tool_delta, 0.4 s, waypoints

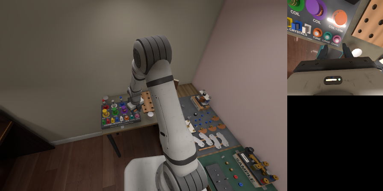R -54 708 496, 0 100 0, 78 0 62, 47. Base. Camera 1528, 0 73 69, 100 0 0

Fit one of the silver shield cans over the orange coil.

R447584505500500547517 B500500500
